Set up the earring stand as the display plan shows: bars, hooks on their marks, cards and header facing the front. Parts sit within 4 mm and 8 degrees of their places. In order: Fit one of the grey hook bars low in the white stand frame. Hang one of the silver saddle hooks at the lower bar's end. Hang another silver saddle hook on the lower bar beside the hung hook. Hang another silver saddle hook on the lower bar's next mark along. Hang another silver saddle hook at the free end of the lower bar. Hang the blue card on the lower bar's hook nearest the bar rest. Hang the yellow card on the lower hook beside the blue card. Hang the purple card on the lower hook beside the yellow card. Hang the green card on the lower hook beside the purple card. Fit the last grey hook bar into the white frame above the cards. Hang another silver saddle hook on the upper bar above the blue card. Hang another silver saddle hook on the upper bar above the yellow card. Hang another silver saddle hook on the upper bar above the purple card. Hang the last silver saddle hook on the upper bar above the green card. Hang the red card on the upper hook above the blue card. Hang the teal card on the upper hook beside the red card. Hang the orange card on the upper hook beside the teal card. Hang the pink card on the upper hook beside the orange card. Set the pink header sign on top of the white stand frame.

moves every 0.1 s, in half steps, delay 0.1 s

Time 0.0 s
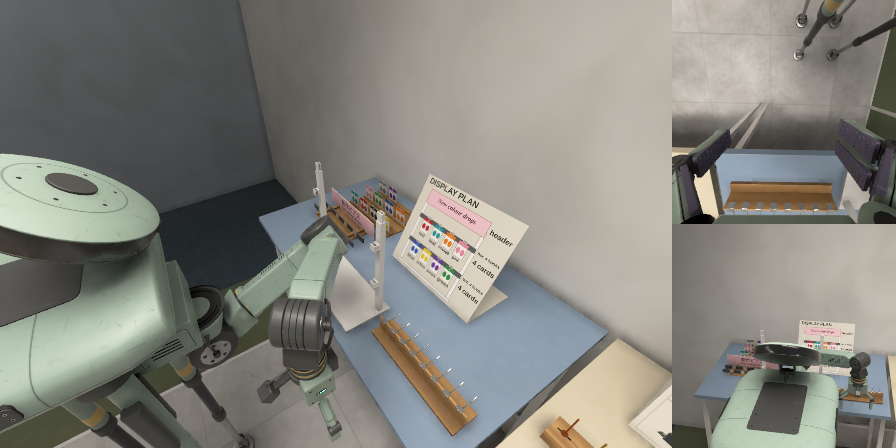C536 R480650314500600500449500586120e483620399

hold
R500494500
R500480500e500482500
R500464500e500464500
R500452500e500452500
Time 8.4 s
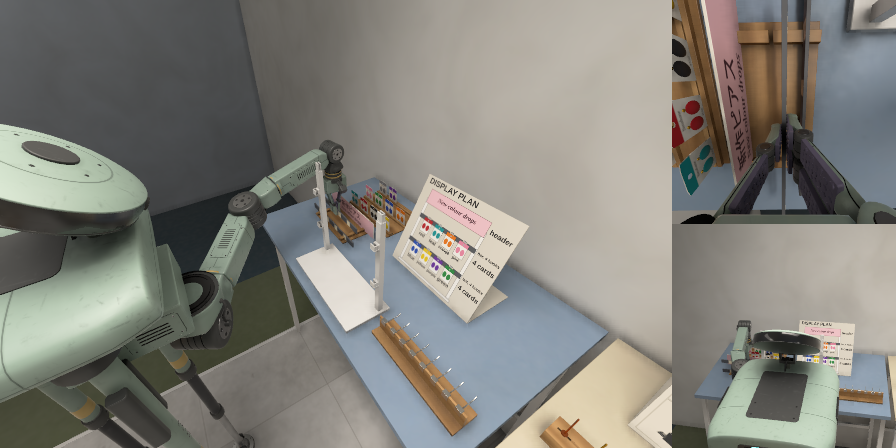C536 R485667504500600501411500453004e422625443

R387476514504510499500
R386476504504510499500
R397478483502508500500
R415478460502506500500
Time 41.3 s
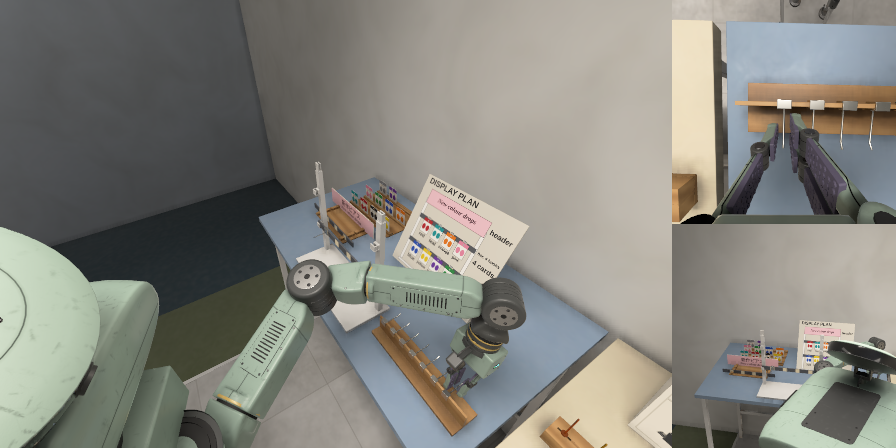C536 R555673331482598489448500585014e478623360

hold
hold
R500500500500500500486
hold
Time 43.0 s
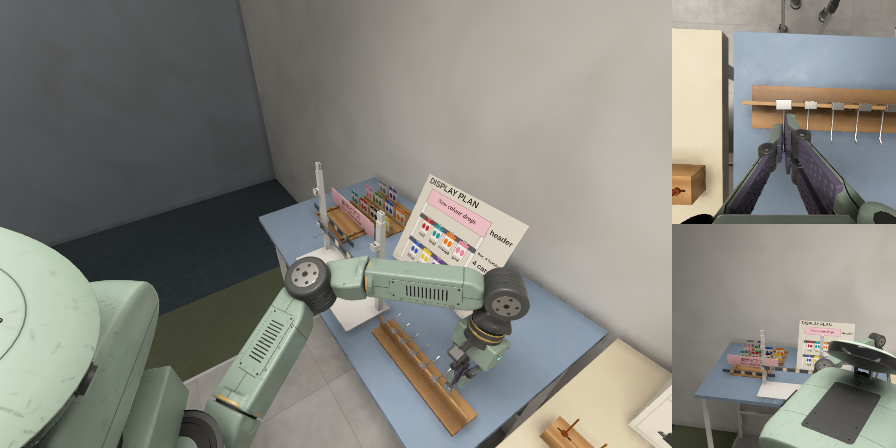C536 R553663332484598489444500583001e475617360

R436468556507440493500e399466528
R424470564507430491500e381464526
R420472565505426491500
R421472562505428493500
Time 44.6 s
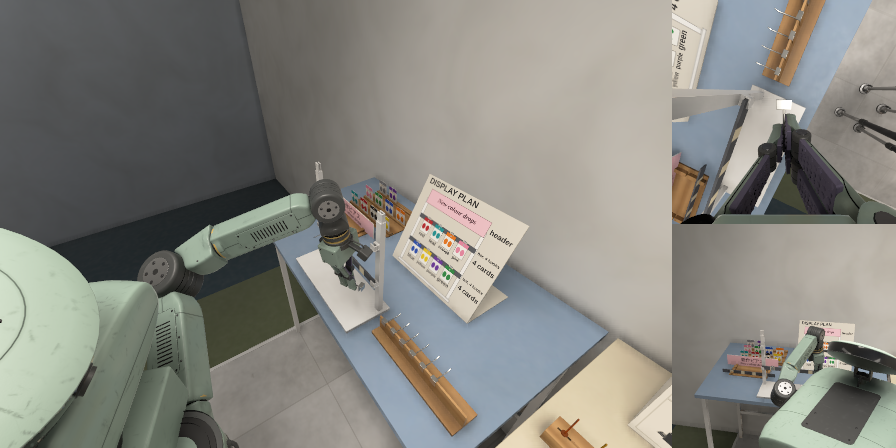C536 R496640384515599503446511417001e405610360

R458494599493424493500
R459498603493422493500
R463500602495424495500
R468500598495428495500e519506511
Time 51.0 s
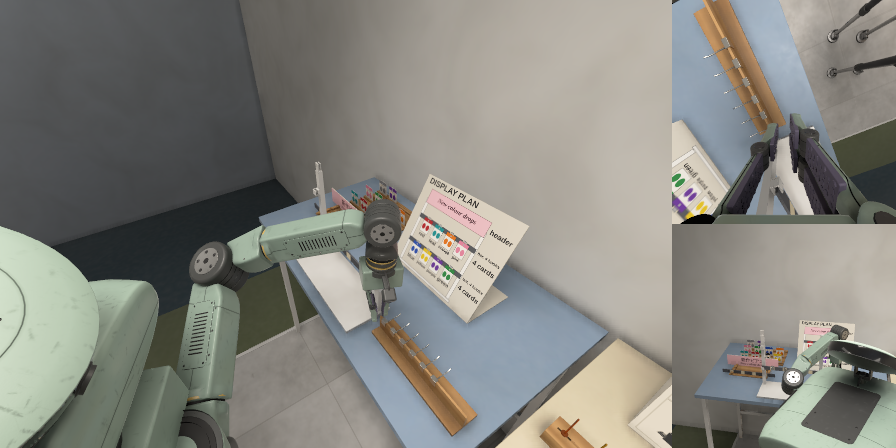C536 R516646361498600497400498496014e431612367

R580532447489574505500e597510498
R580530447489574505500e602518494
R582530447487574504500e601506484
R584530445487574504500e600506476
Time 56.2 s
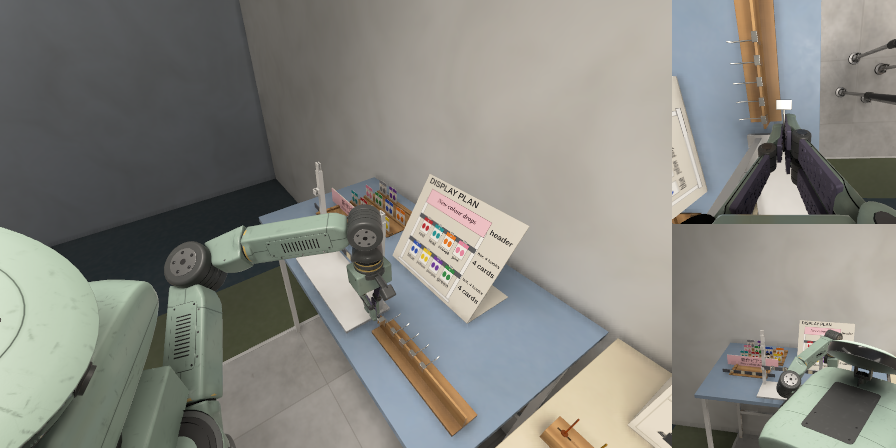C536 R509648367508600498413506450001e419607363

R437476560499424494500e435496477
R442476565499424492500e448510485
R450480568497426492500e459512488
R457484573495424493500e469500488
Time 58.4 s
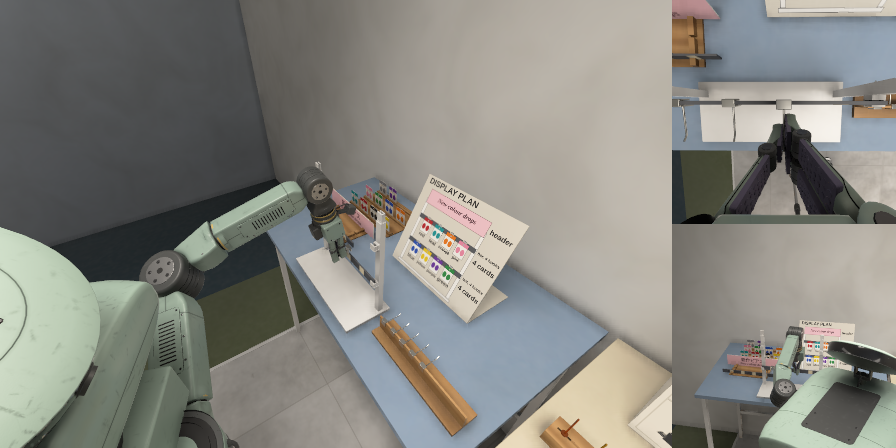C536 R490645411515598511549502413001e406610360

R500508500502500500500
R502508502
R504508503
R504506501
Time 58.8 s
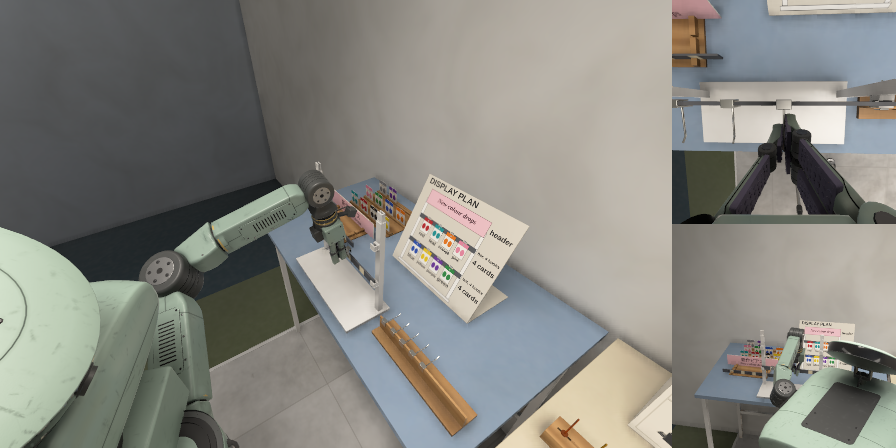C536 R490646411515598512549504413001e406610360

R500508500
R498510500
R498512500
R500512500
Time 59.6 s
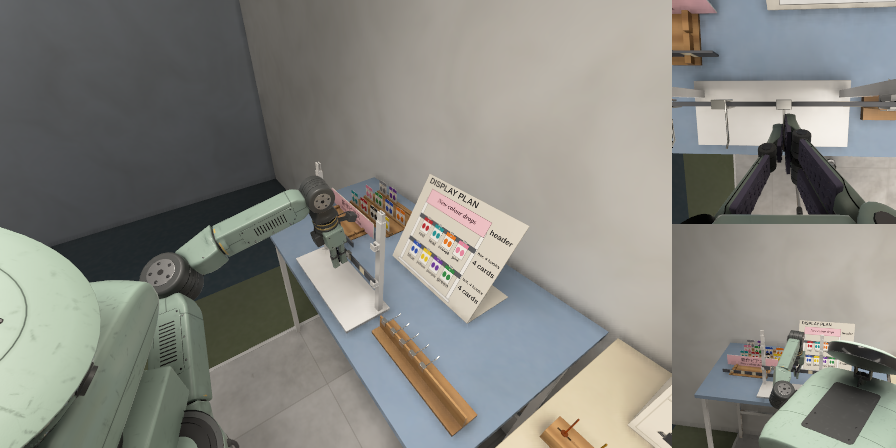C536 R490650411515598512549503413001e405612361

hold
R498500500
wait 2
R498500500500500500510
R498500500500500500508
hold
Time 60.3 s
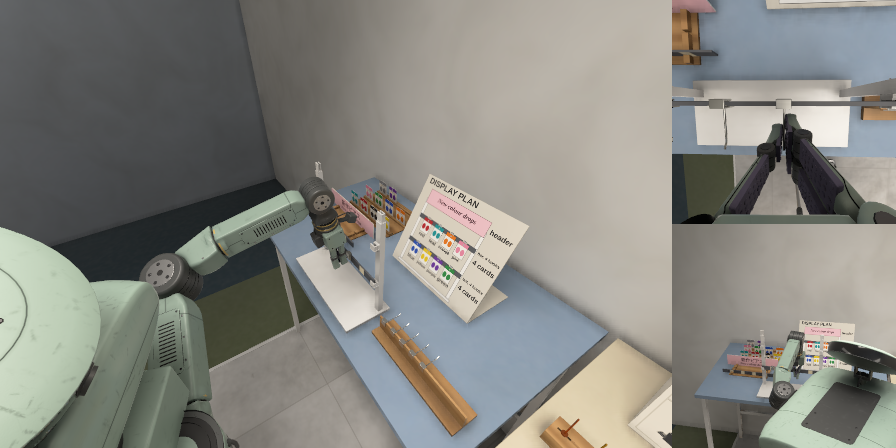C536 R490651411515598512549503413007e404612361

hold
R500492500
R498478498
R495462495
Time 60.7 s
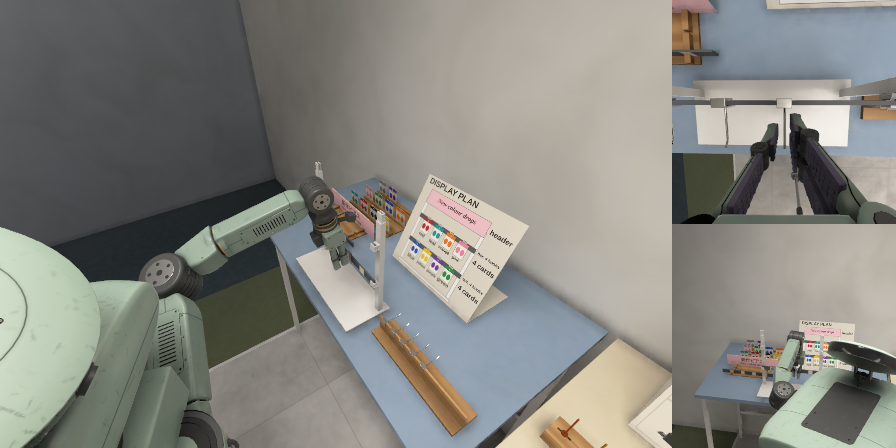C536 R490650411515598512549503413014e404612361

R493448493
R491450489500502500500
R494466487500508502500
R498484473501524504500
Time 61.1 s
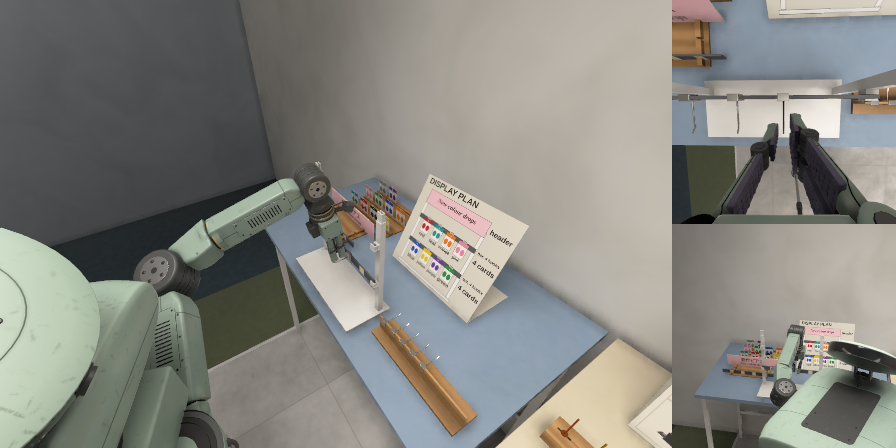C536 R488640409515598512548504413014e405608359

R502494454503544507500
R505500438503560507500
R508504430505570509500
R514510427505576511500
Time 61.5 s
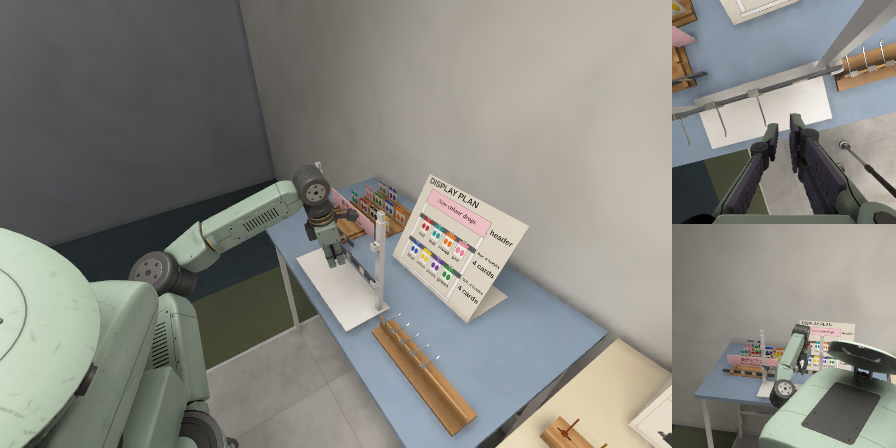C536 R489639397514599510510508401014e402609358

R520510428503576510500
R526512427501578510500
R532512432501574510500
R540514433501574510500
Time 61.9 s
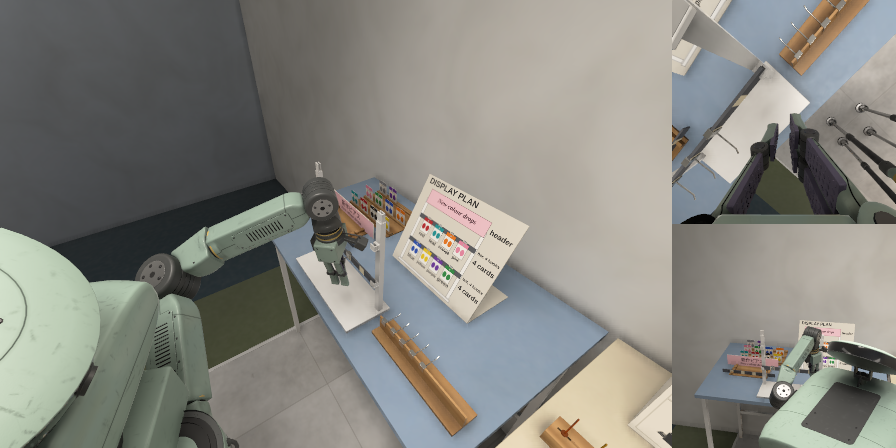C536 R494641382511599505457509410014e405612361

R547516436501576510500
R551518441499576510500e559506523
R556518445497576510500e561484513
R558520450497576510500e567486511
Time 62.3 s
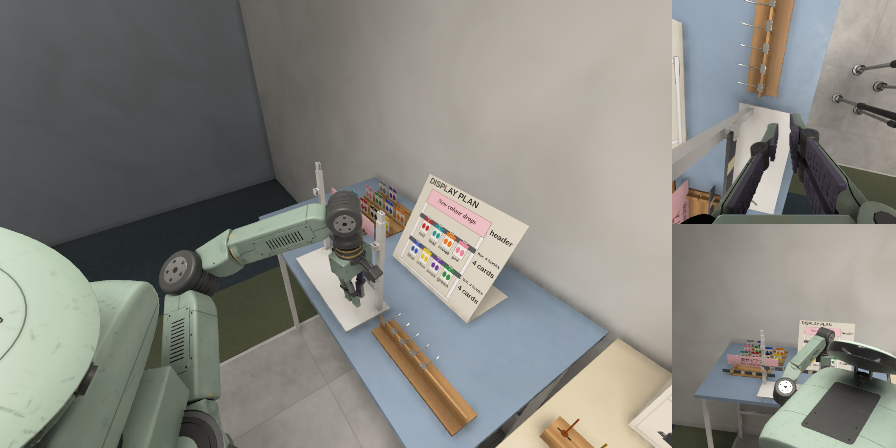C536 R503644371506600501420505440014e413614364

R559520456497574510500e575502515
R562522458495576507500e582520520
R562522462493574507500e579502509
R566522463493576507500e579490501
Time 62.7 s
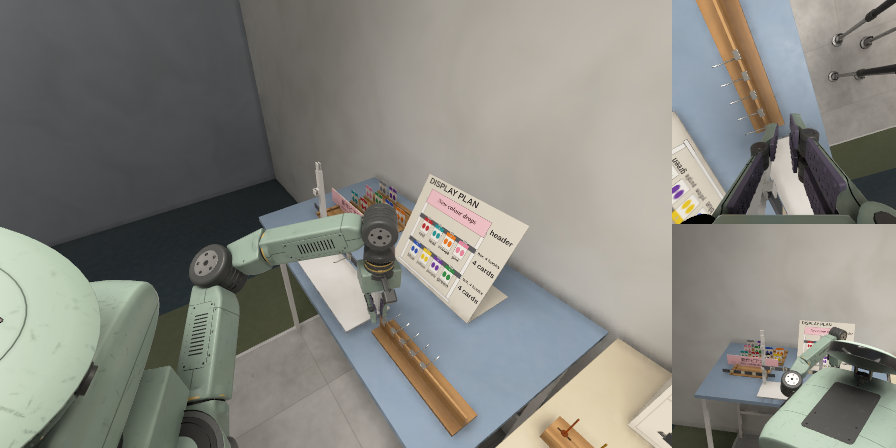C536 R517649361498600496400497496014e432613367

R566522463491576505500e583498500
R568522463489574505500e587518502
R568520465489574505500e584502492
R568520465489574505500e587498486
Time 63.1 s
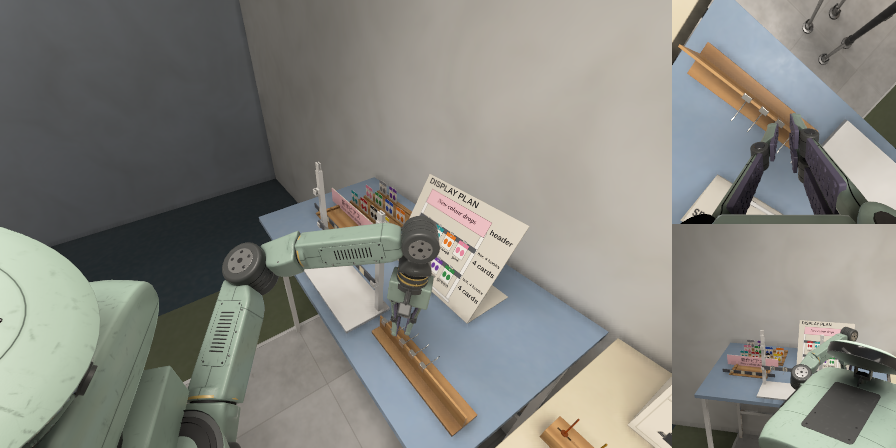C536 R531654354490599492412495548014e450614367

R570522463488574502500e587508484
R563530467488566502500e577508483
R550538473490554503500e561508484
R533538480494536501500e540514491
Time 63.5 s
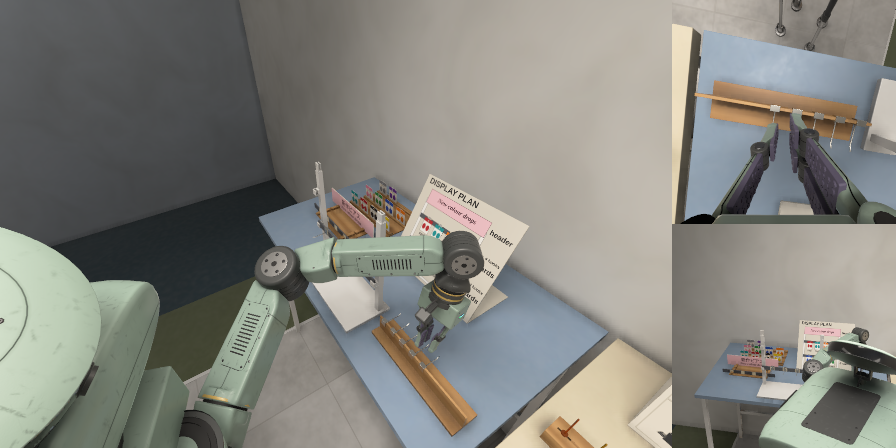C536 R542658348483598490440498580014e463615364

R517540492496518499500e516520500
R504528499
R500514500
hold
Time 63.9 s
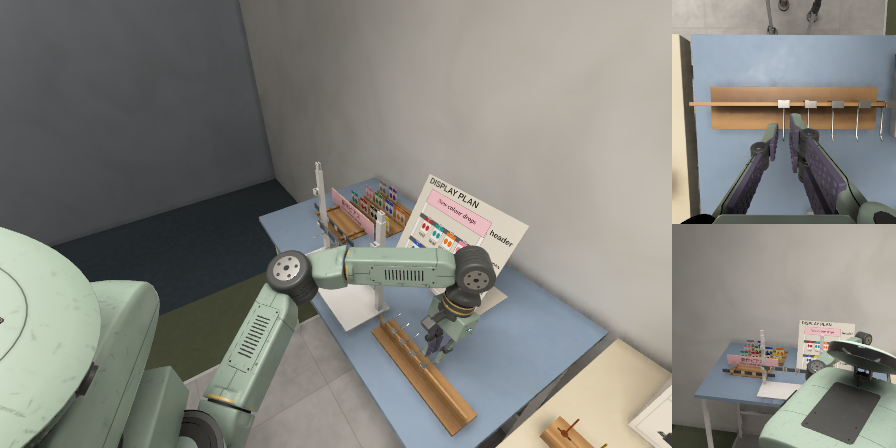C536 R546665346482598489450500587014e468618363

hold
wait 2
R500508500500498500500
R500516500
R500530502500498500500
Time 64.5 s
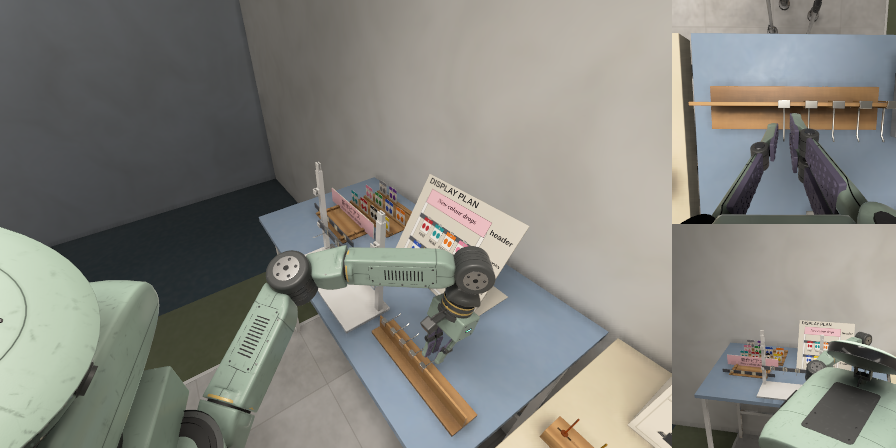C536 R546666346482598489449500586014e468618364

R500536502
R500534500500498500500
R500524500
R500512500
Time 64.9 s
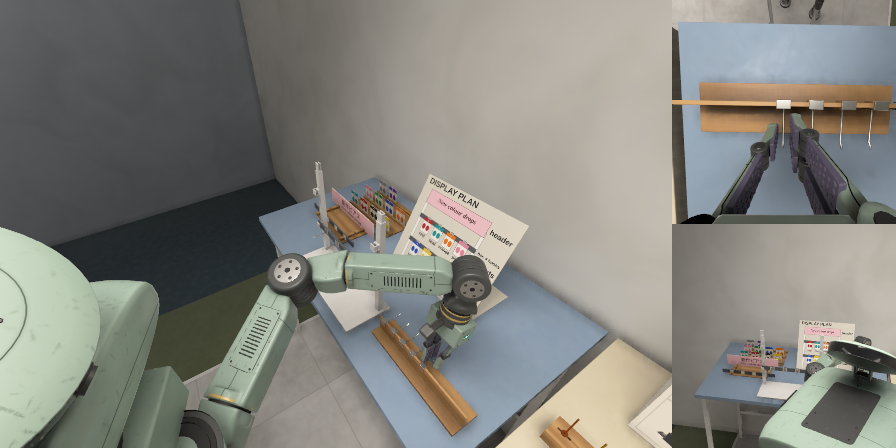C536 R546672346482598489449500586014e468621365

hold
hold
R500500500500500500486
hold
hold
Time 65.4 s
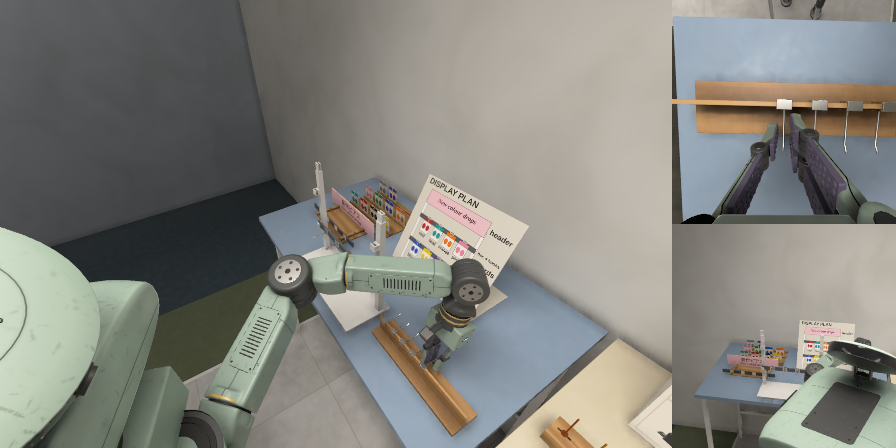C536 R546674346482598489448500586011e467622365

hold
hold
hold
R500488500
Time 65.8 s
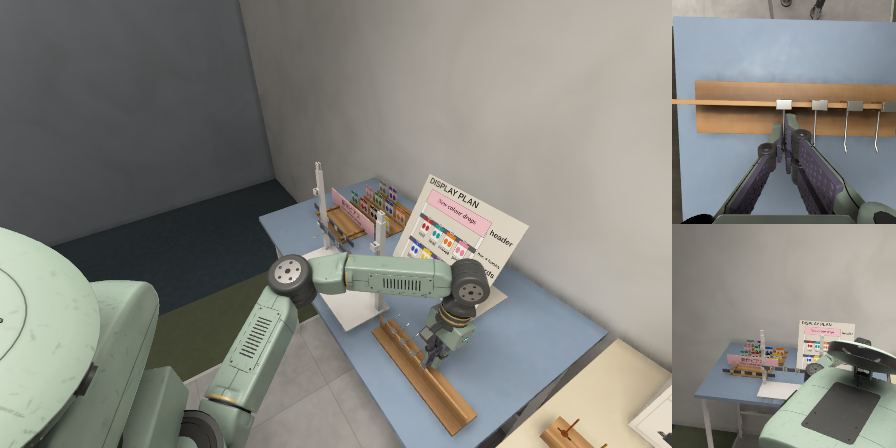C536 R546674346482598489448500586001e467622365

R500472500
R500456500
R498452500500498500500
R491458505502490498500
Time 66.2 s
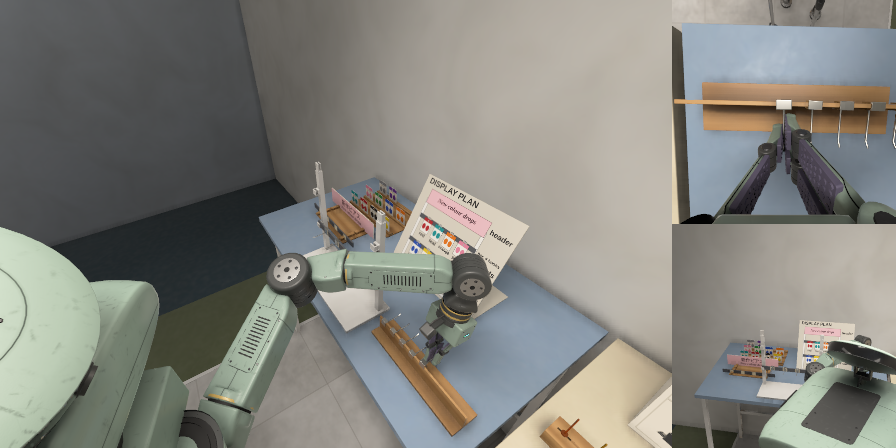C536 R546668346482598489448500586001e467618364

R482466512505476497500
R467472522505456495500
R454476528507442493500
R447476533507432491500
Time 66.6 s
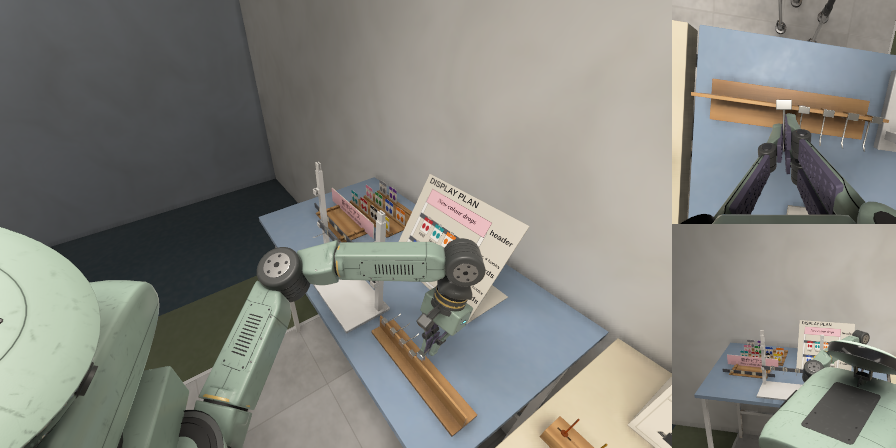C536 R541661349487599489431499572001e457614365

R447476531505428493500
R451476529505428495500e420466497
R454476528505426497500e424464491
R454472526503426496500e434490499
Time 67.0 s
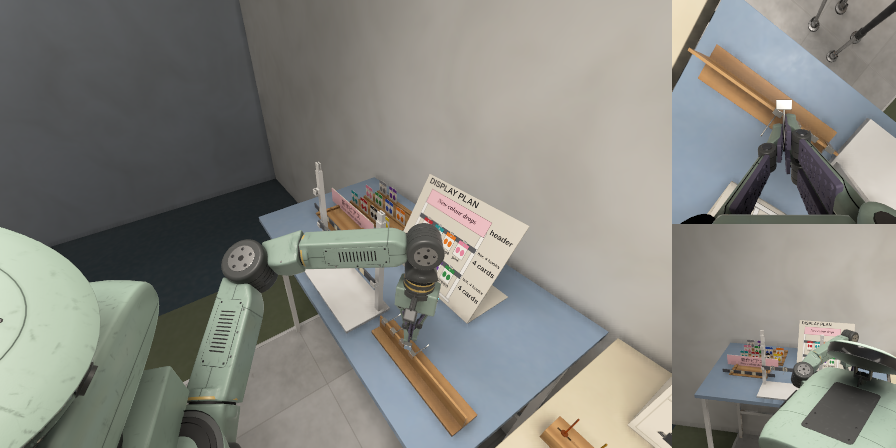C536 R530656356498600491404501529001e440607365

R454470528503424496500e434500499
R451470529503424496500e436502497
R447472529500424498500e438500493
R441474532499424496500e429494488
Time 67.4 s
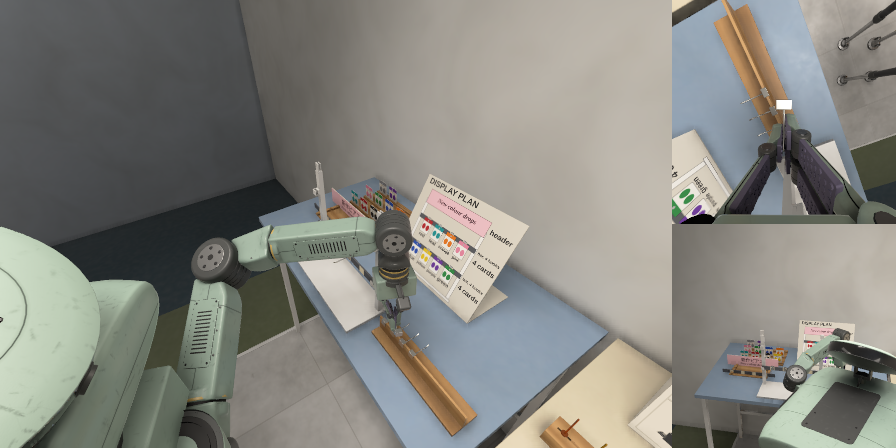C536 R522651361505600493402504482001e430607365

R434476537499424496500e423502487
R428478540499426494500e421514487
R423480546497426493500
R426482550495426493500
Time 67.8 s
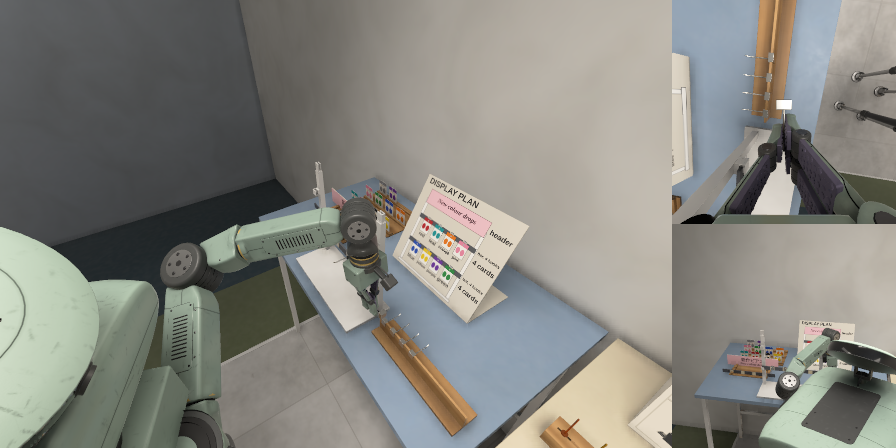C536 R508646368512599497425507434001e414608363

R432482551493426493500
R444484553493426493500e448512483
R458482553493426493500e465512489
R476482553493424495500e487496492
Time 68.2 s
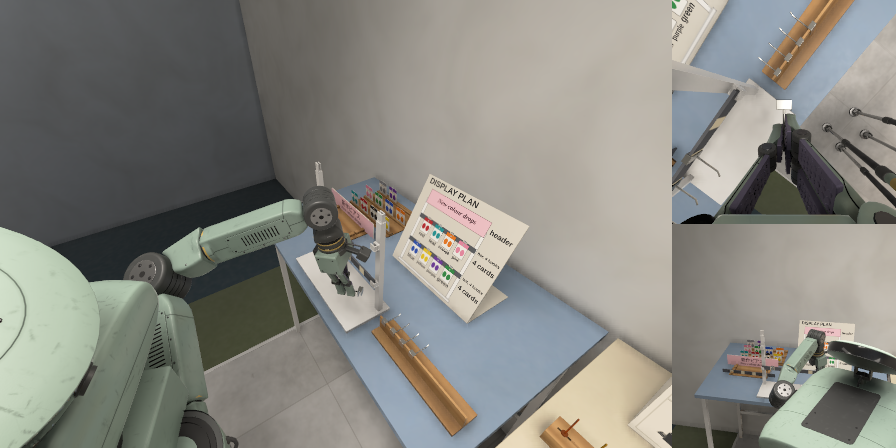C536 R493641379519598501475506403001e398610357

R493480551494424497500e508496501
R513484550494426499500e529496512
R526492546496432499500e541506522
R531506539498446500500e541508522
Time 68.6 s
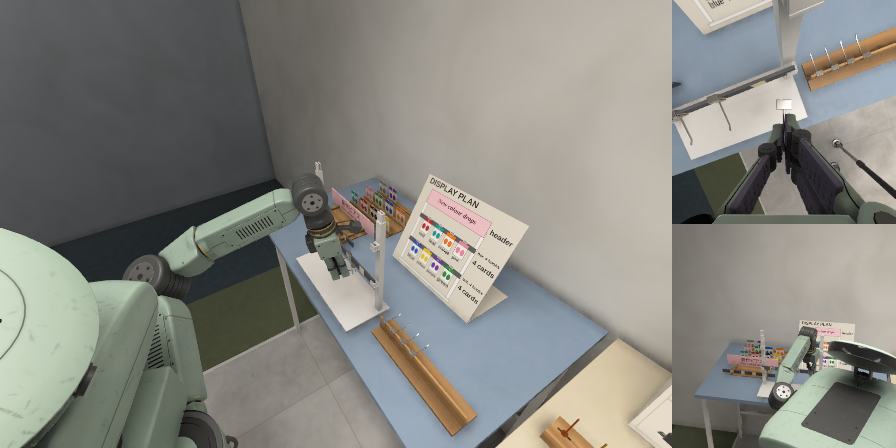C536 R493638390518598506528501404001e403609359

R530522529500462500500
R524530517500480500500
R515530510
R506520503
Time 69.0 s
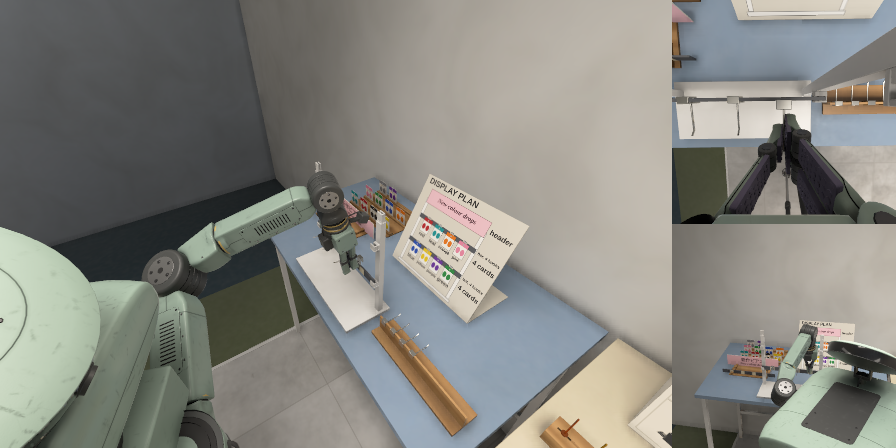C536 R498642395516598509550500413001e408611361

R502508500
hold
hold
hold
R500502500502500500500
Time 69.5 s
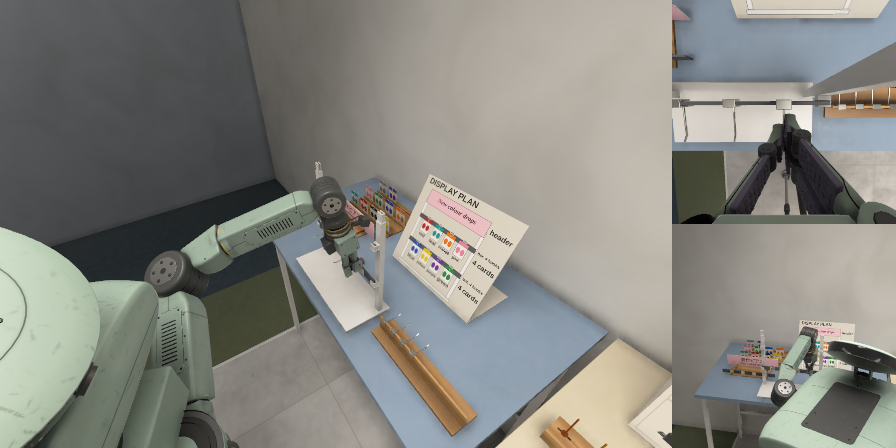C536 R499644396516598509549500413001e407611361

R500506498504500503500
R500508498506500503500
R500508500
R500508500
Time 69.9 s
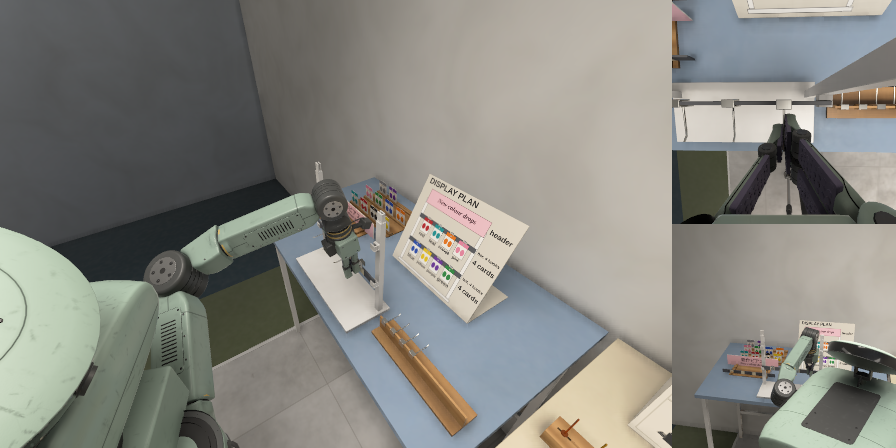C536 R499645395515598512549503413001e407611361

R502508500
R504508501
R504508503
R500508502
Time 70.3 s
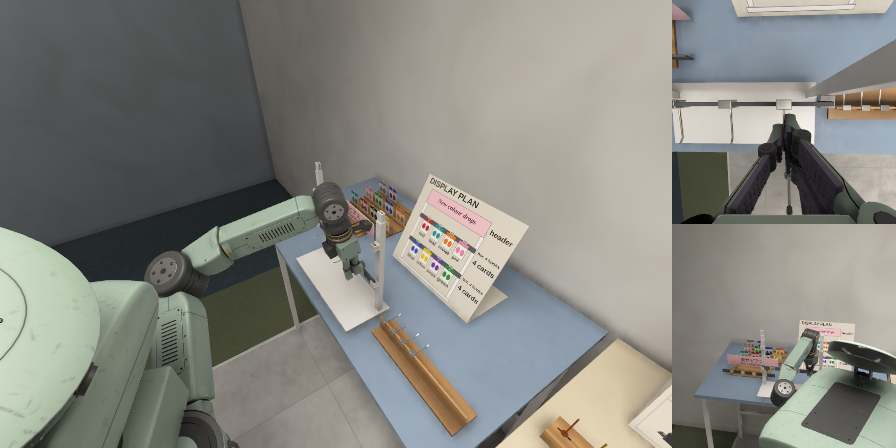C536 R499647396515598512549503413001e407612361

R498510500
R498510500
R500512500
R500512500
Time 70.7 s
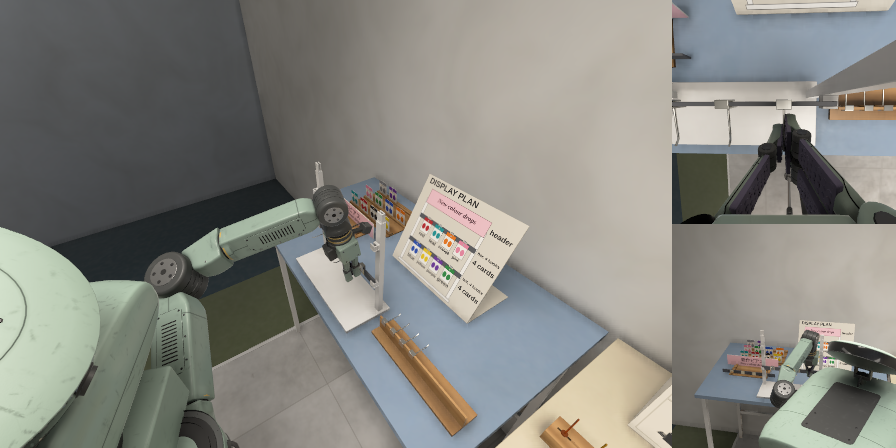C536 R499649396515598512549503413001e407613362

R498512498
R498508498
hold
hold
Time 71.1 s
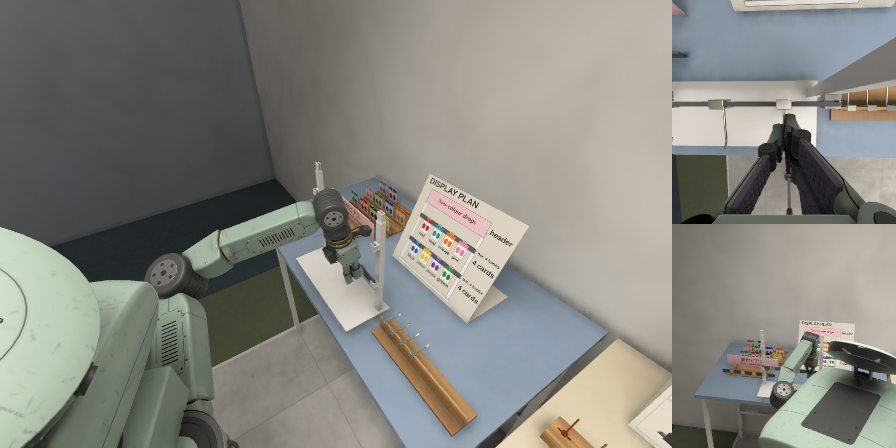C536 R499651395515598512549503413001e406614362

R498500500
hold
hold
R498500500500500500510
R498500500500500500508
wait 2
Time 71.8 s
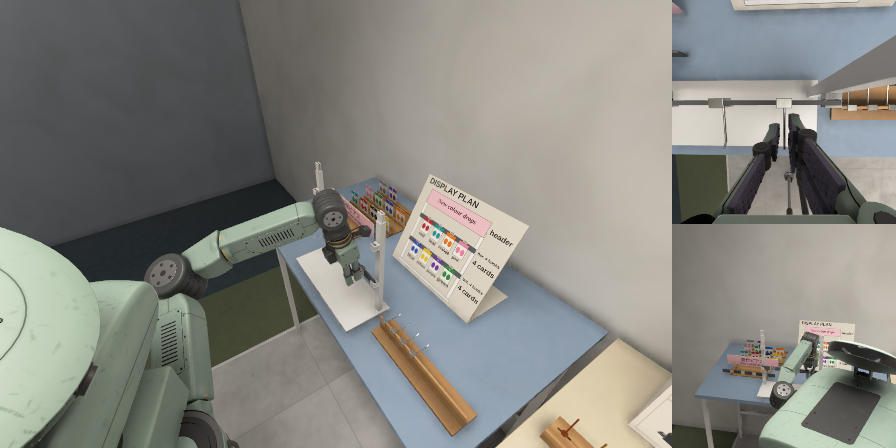C536 R499651395515598512549503413014e406614362

R500492500
R496480497
R495464495
R491450493
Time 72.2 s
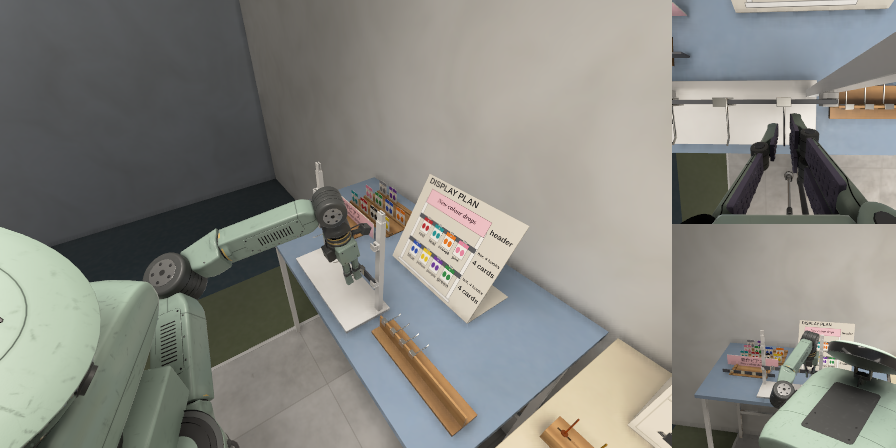C536 R498647395515598512549503413014e406612361

R492444497500502500500
R493448507502508500500
R499458524504522501500
R504466541510540503500
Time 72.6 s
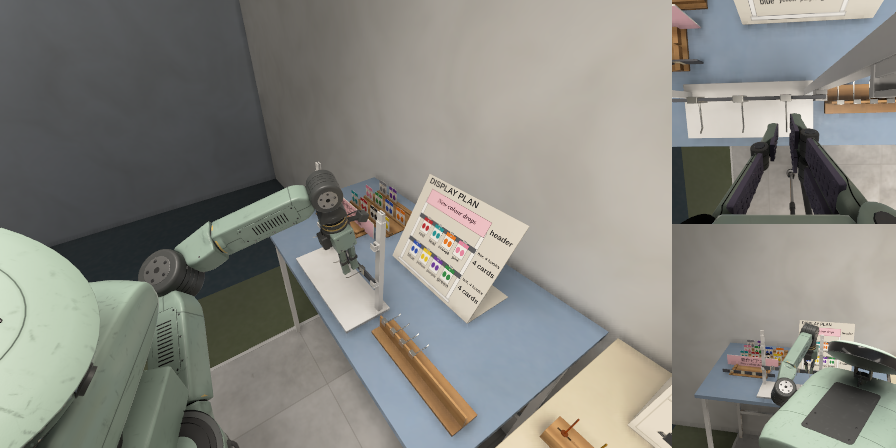C536 R497636396516598513543504410014e407608360

R508474546512544504540
R507484537510534503540
R505494521506520501540
R503498508504508501540
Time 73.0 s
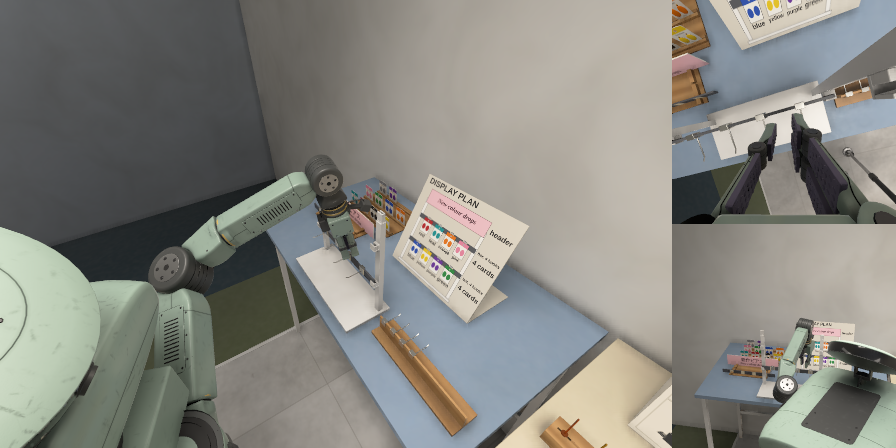C536 R498633404518597514520510403026e411609362

hold
hold
hold
hold
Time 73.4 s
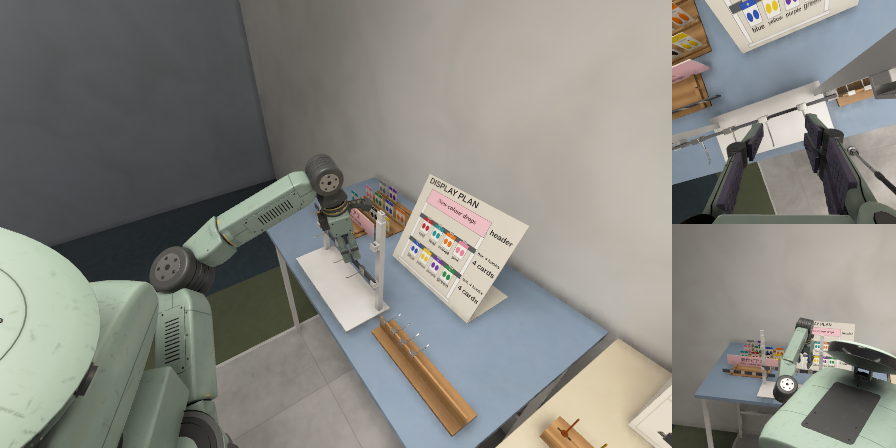C536 R498633404518597515519511402056e411609362

hold
hold
B498502499
B496505498
B493508496
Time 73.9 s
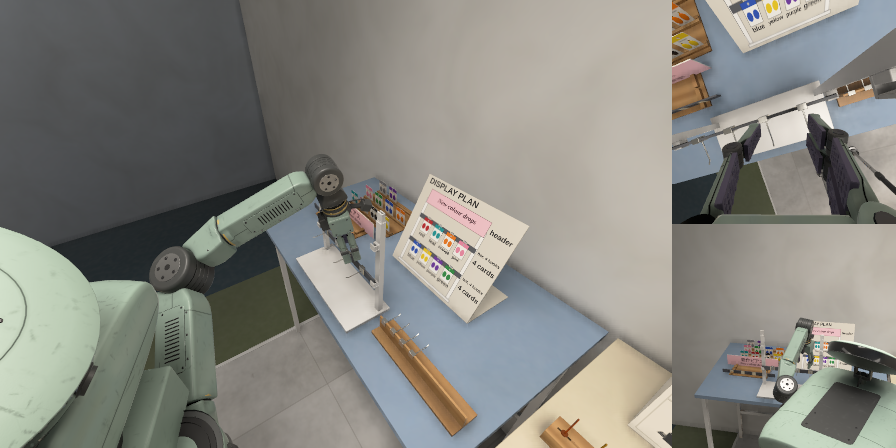C536 R498633404518597515519512402058e411609362

B490511494
B487514492
B484518491
B481521489
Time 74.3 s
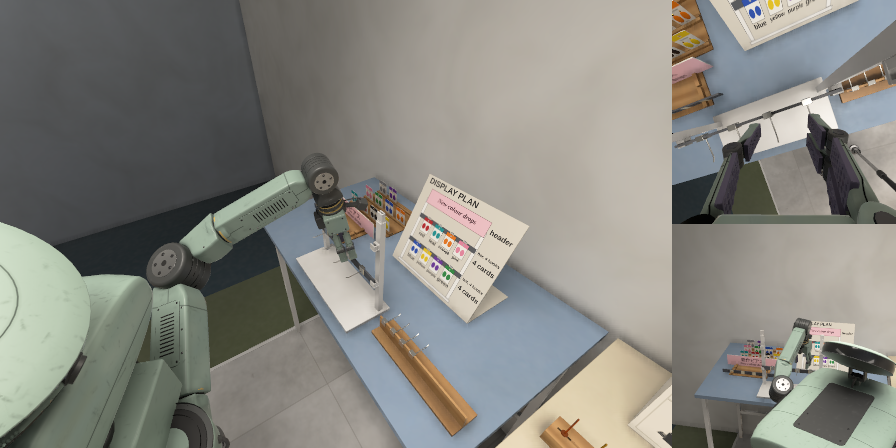C536 R495633406518597515517512402058e408609365

B479524487
B476526486
B474529485
B471532483
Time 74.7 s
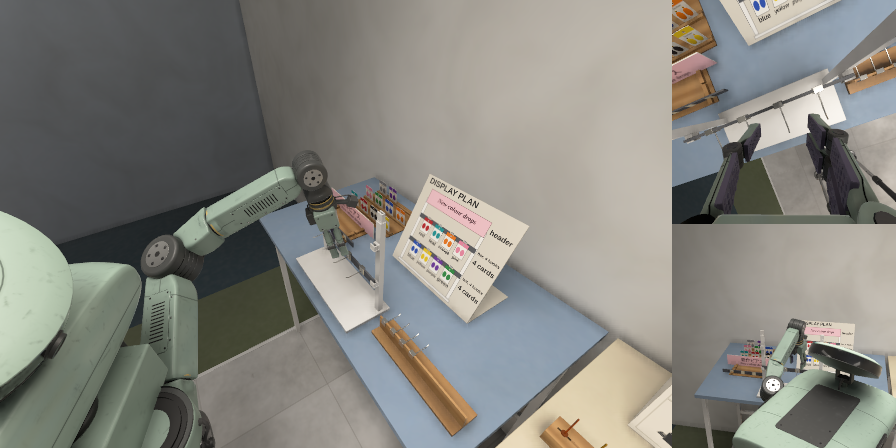C536 R489633411518597514513512402058e399609374

B470535482
B467537480
B466539479
B464541478
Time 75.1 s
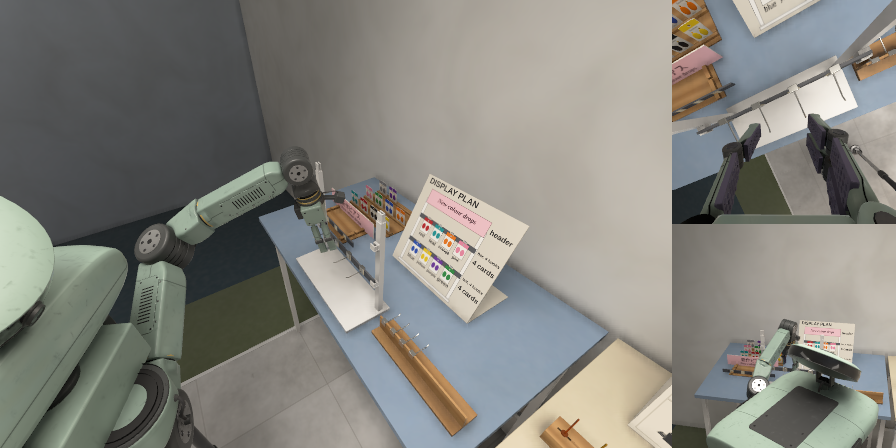C536 R481633417519597513507512401058e389609386

B463543478
B460545477
B459546476
B458548475
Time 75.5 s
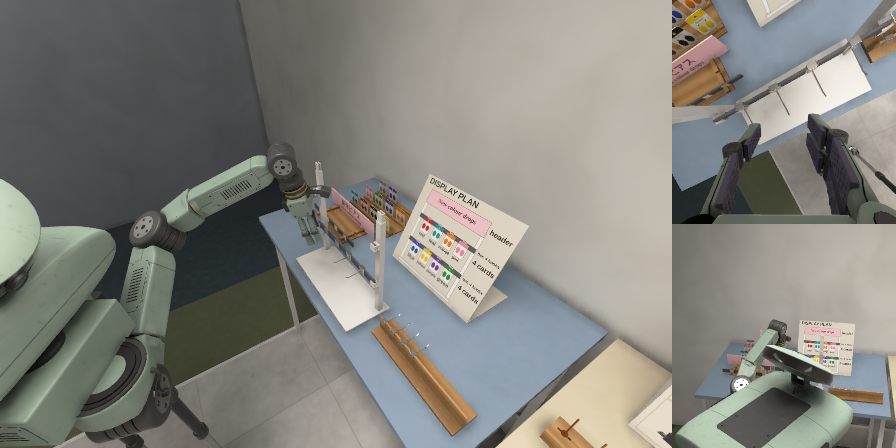C536 R473633425520597512502512401058e381609396

B458549474
B458549474
B458548475
B457549474
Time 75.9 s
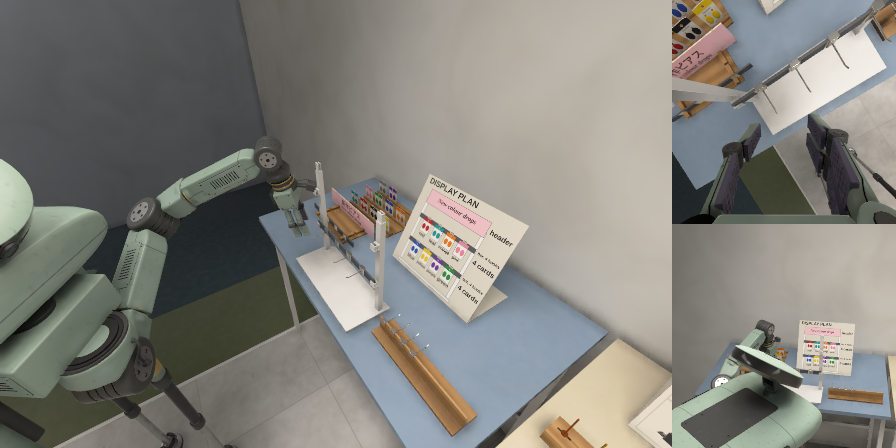C536 R462633436521597510494512401058e367609417

B457550474
B457550474
B457549474
B458548475
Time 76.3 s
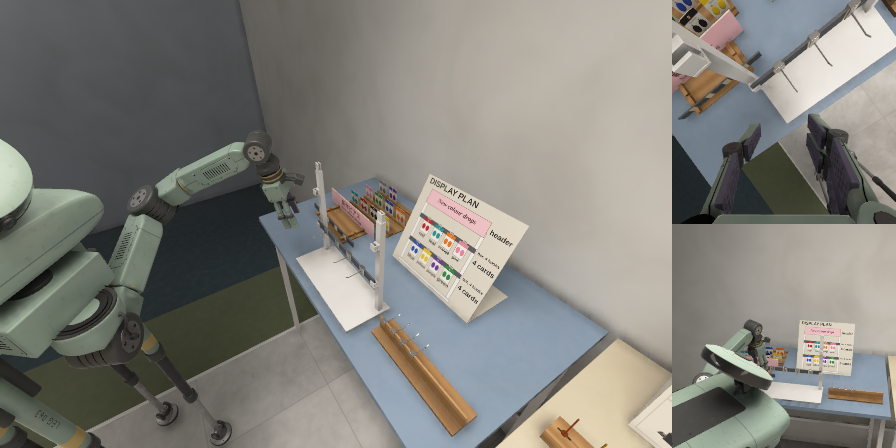C536 R454633447522597508486512402058e358609435

B460546476
B461544477
B462543477
B463542478
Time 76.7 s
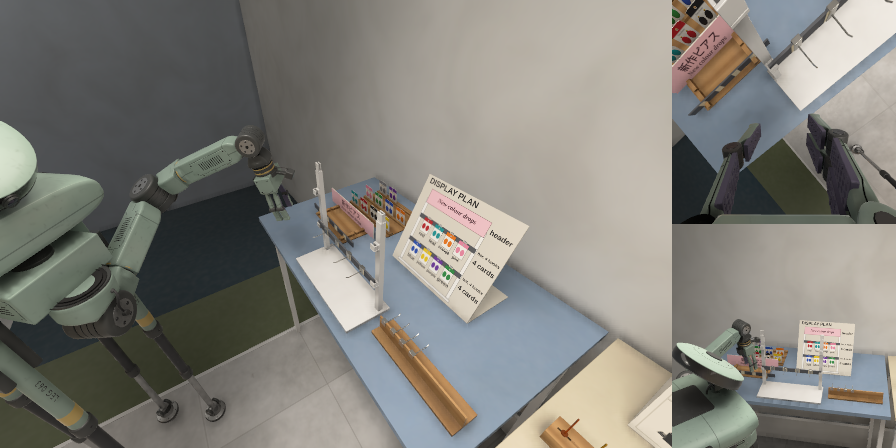C536 R446633457522597507480512403058e350609452

B465540479
B467538480
B469536481
B470533482
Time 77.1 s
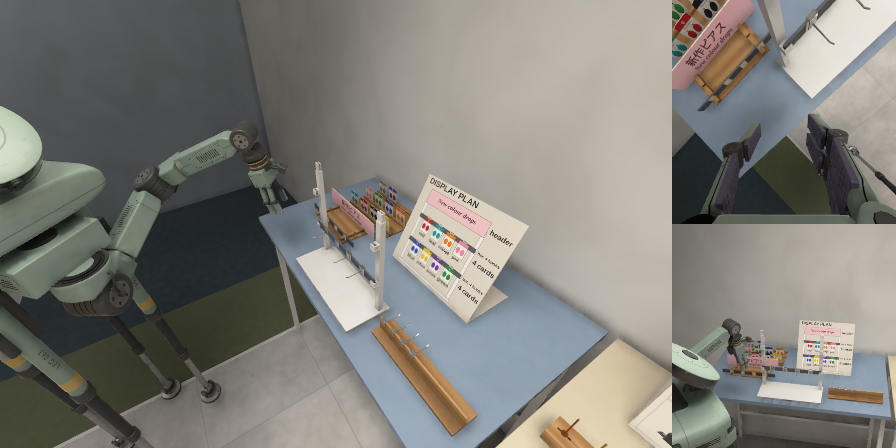C536 R441633467522597506474512404058e344609467

B473530484
B476527486
B478525487
B481522488
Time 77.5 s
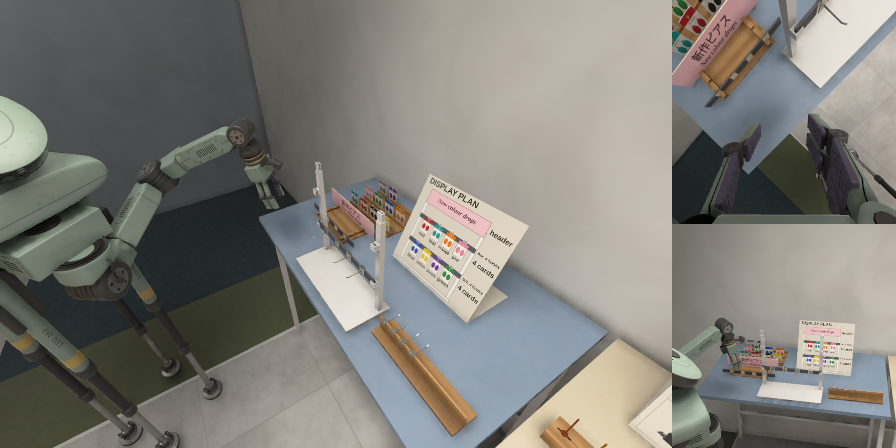C536 R437633473523597505470511405058e341609476

B483519490
B486516492
B489512494
B492509495
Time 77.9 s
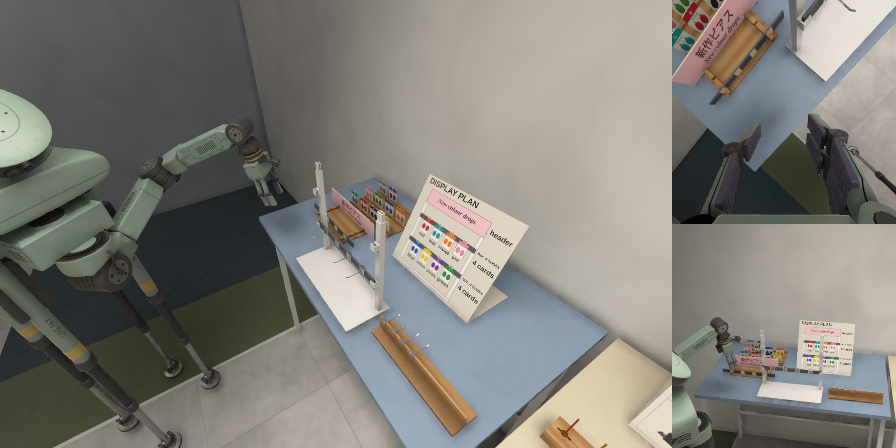C536 R435633478523597504468511406058e339609484

B494506497
hold
B503504500
B510510500
